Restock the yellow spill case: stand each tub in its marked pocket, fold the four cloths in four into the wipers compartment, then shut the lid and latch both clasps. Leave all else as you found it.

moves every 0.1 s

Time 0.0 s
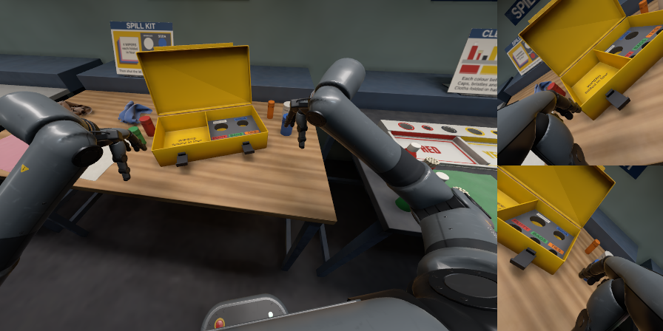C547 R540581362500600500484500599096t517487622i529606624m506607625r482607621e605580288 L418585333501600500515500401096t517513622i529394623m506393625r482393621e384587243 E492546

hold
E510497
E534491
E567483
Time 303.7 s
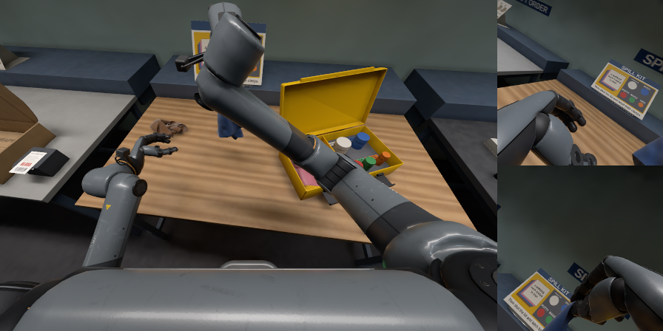C555 R484542369489571570490430570000t517540625i524553625m506550626r486543556e556586300 L432609346571543556562500422044t517484624i526423625m506423625r487460567e418614213 E500555

hold
hold
hold
hold
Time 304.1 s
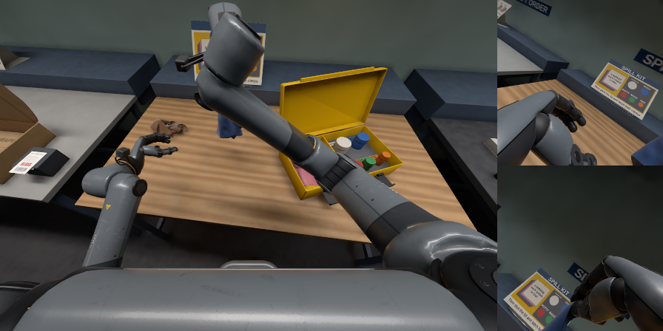C555 R484542369489571570490430570000t517540625i524553625m506550626r486543556e556586300 L432609346571543556562500422044t517484624i526423625m506423625r487460567e418614213 E500555

hold
hold
hold
hold
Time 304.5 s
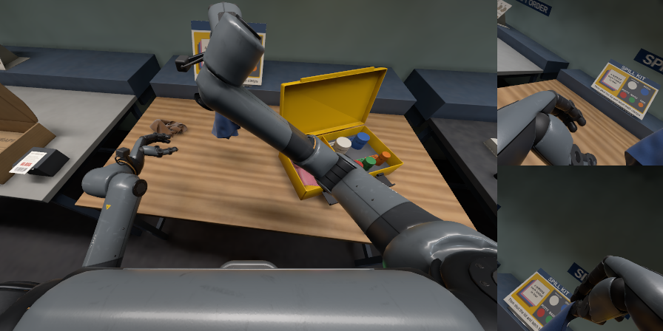C555 R484542369489571570490430570000t517540625i524553625m506550626r486543556e556586300 L432609346571543556562500422044t517484624i526423625m506423625r487460567e418614213 E500555

hold
hold
hold
hold
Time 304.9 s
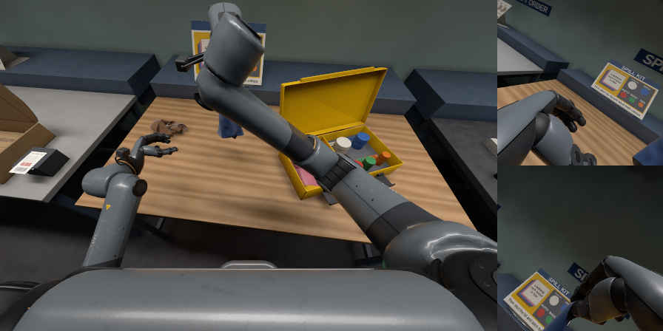C555 R484542369489571570490430570000t517540625i524553625m506550626r486543556e556586300 L432609346571543556562500422044t517484624i526423625m506423625r487460567e418614213 E500555

hold
hold
hold
hold
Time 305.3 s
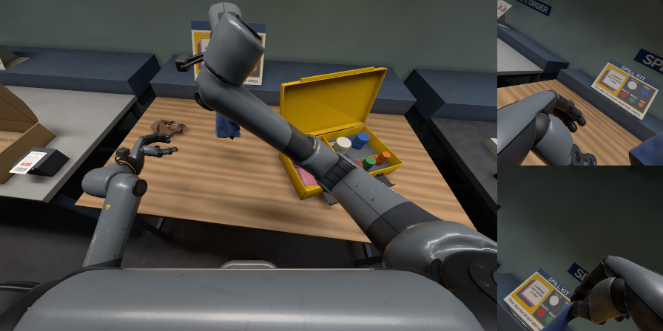C555 R484542369489571570490430570000t517540625i524553625m506549626r486543556e556586300 L432609346571543556562500422044t517484624i526423625m506423625r487460567e418614213 E500555

hold
hold
hold
hold
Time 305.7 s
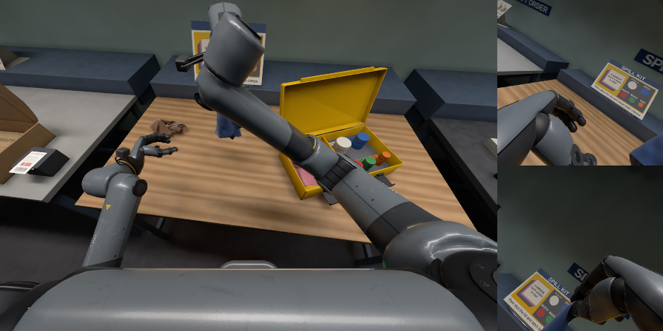C555 R484542369489571570490430570000t517540625i524553625m506550626r486543556e556586300 L432609346571543556562500422044t517484624i526423625m506423625r487460567e418614213 E500555

hold
hold
hold
hold
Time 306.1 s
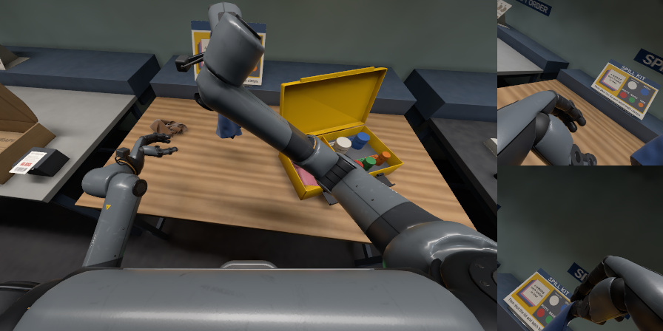C555 R484542369489571570490430570000t517540625i524553625m506550626r486543556e556586300 L432609346571543556562500422044t517484624i526423625m506423625r487460567e418614213 E500555

hold
hold
hold
hold
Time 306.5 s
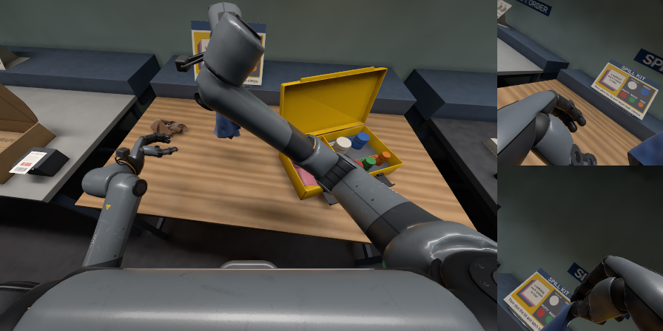C555 R484542369489571570490430570000t517540625i524553625m506549626r486543556e556586300 L432609346571543556562500422044t517484624i526423625m506423625r487460567e418614213 E500555

hold
hold
hold
hold
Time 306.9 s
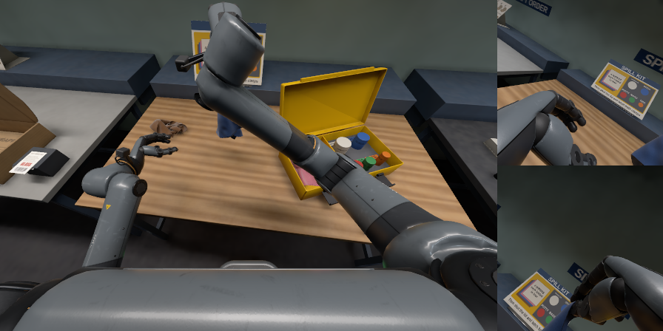C555 R484542369489571570490430570000t517540625i524553625m506549626r486543556e556586300 L432609346571543556562500422044t517484624i526423625m506423625r487460567e418614213 E500555

hold
hold
hold
hold
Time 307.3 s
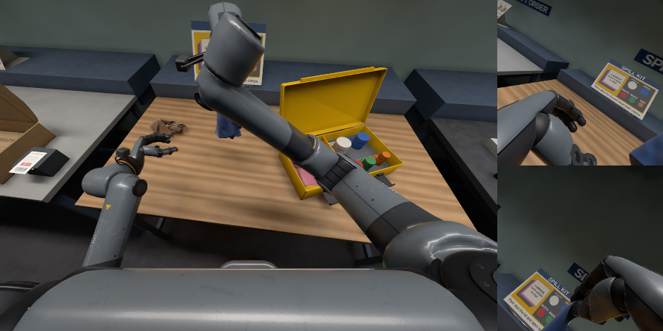C555 R484542369489571570490430570000t517540625i524553625m506549626r486543556e556586300 L432609346571543556562500422044t517484624i526423625m506423625r487460567e418614213 E500555

hold
hold
hold
hold
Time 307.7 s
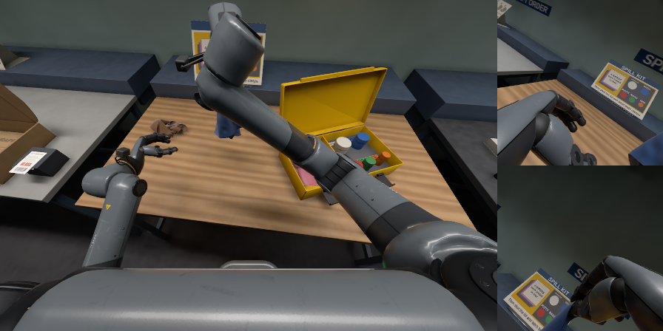C555 R484542369489571570490430570000t517540625i524553625m506549626r486543556e556586300 L432609346571543556562500422044t517484624i526423625m506423625r487460567e418614213 E500555

hold
hold
hold
hold
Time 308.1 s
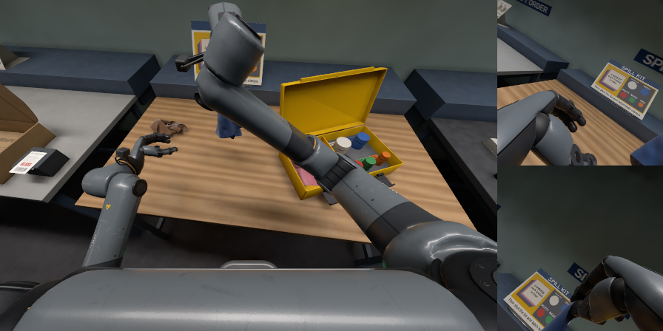C555 R484542369489571570490430570000t517540625i524553625m506549626r486543556e556586300 L432609346571543556562500422044t517484624i526423625m506423625r487460567e418614213 E500555

hold
hold
hold
hold
hold
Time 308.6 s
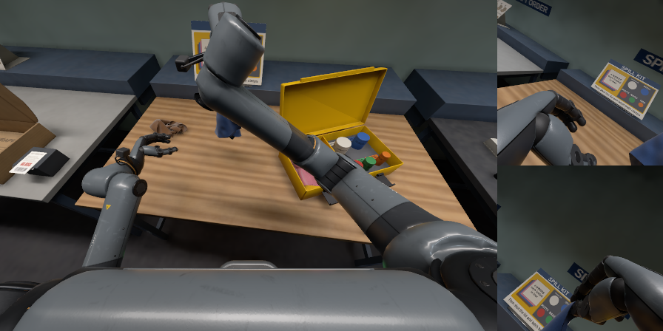C555 R484542369489571570490430570000t517540625i524553625m506549626r486543556e556586300 L432609346571543556562500422044t517484624i526423625m506423625r487460567e418614213 E500555

hold
hold
hold
hold
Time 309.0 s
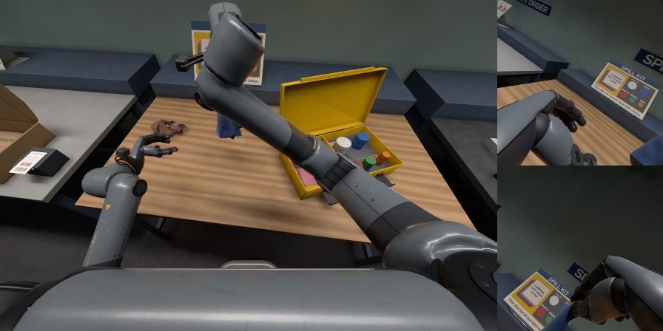C555 R484542369489571570490430570000t517540625i524553625m506549626r486543556e556586300 L432609346571543556562500422044t517484624i526423625m506423625r487460567e418614213 E500555

hold
hold
hold
hold
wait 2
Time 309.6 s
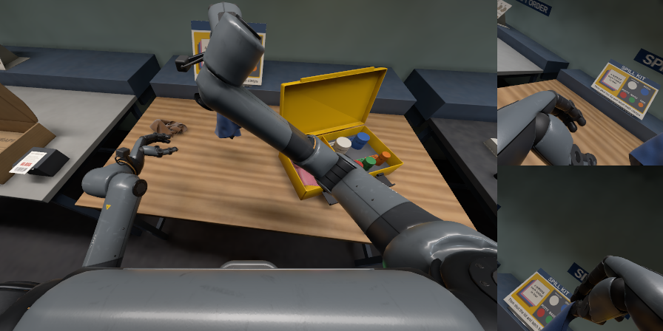C555 R484542369489571570490430570000t517540625i524553625m506549626r486543556e556586300 L432609346571543556562500422044t517484624i526423625m506423625r487460567e418614213 E500555

hold
hold
hold
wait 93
R500499499501498500500
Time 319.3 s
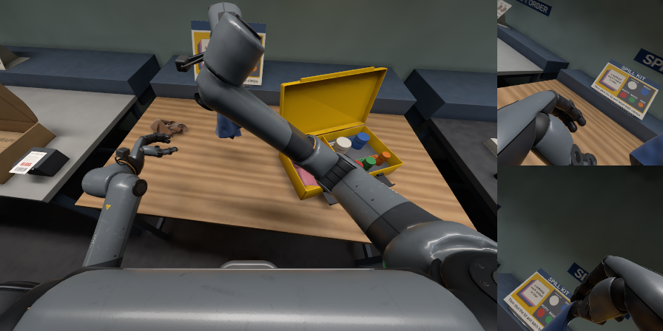C555 R484542369489571570490430570000t517540625i524553625m506549626r486543556e556586300 L432609346571543556562500422044t517484624i526423625m506423625r487460567e418614213 E500555

R500499498501496500500 L500500500500501499500
R501499497500494500500
R501499497500492500500 L500500501501502500500
R501499496501489501500 L501500501501502500500
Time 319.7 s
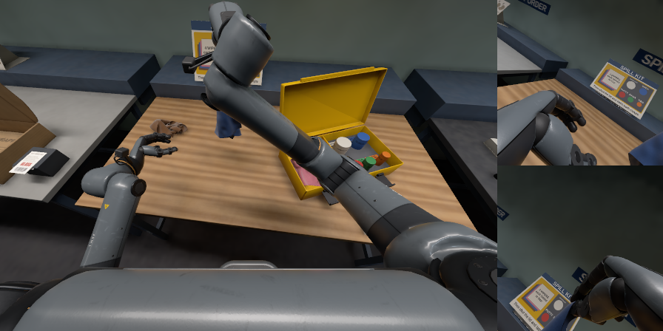C555 R484541368483570569484429569000t517540625i524553625m506549626r486543556e559587299 L432609346572542555561500420044t517484624i526423625m506423625r487460567e417614213 E500555

R500498496501487501500 L500499501500502499500
R501498496501487501500 L501499501500503499500
R501498495501487501500e517502496 L501499501501503499500e488494500
R500498495501487501500 L500499501501503498500
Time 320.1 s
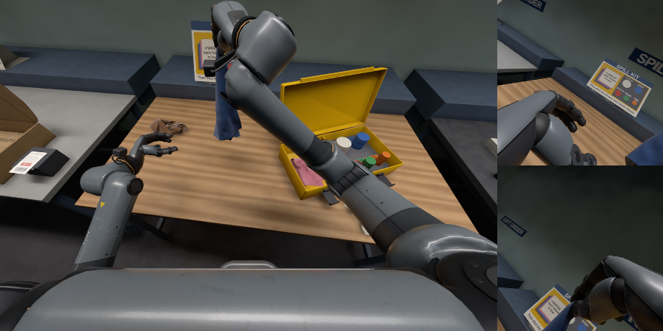C555 R484541367471569566473428564000t517540625i524553625m506549626r486543556e565589297 L432609347574541553558500418044t517484624i526423625m506423625r487460567e413612213 E500555

R500498496501487501500 L500500501500503498500
R500498496501486501500 L500500502500504499500
R501499496501486501500 L501500502501505499500
R501498496501487501500 L501499502501505498500
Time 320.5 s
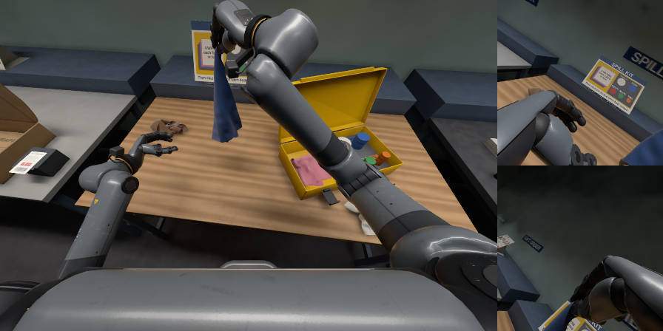C555 R483540364456568559461426555000t516540625i524553625m506550626r486543556e572590295 L433609347579538548553499415044t517484624i526423625m506423625r487460567e408609214 E500555

R500498496501487501500 L500498502501504498500
R500498497501487501500 L500499502501504498500
R500499497500486501500 L501500502501505498500
R501499497500486501500 L501500502500505498500
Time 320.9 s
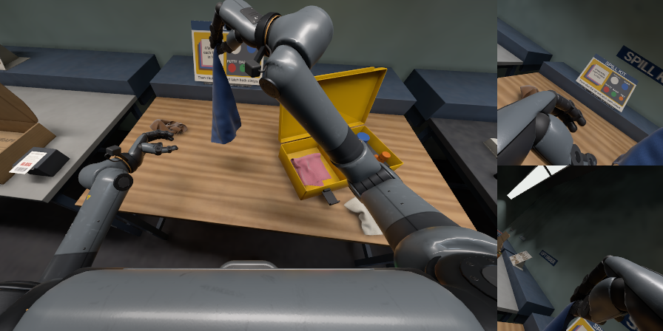C555 R483539362444566550451425545000t516540625i524553625m506550626r486543556e578588295 L433609348583535543547499412044t517484624i526423625m506423625r487460567e402606216 E500555

R500498496501487501500 L501499502500505498500
R500498496501487501500 L501499501501505498500
R500499496501487501500 L500499501501504498500
R500499496500487501500 L500499502501504499500e489491505
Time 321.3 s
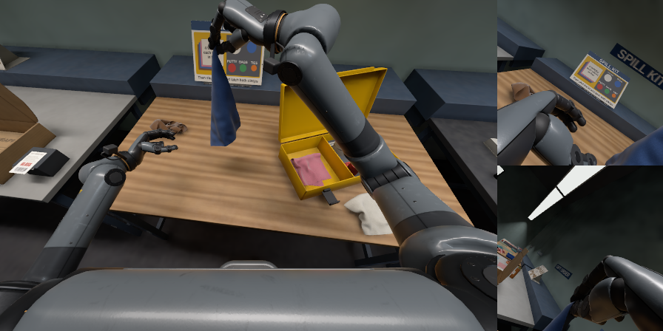C555 R482539360435565539445424534000t516540624i524553625m506550626r486543556e584584295 L433608349587532538541498409044t517484624i526423625m506423625r487460567e397602218 E500555

R500499496500486501500 L501499502501505499500
R500500496500486501500 L501500502500505498500
R500500495500487501500 L501499502500505498500
R500499495500487501500 L500499502501505498500
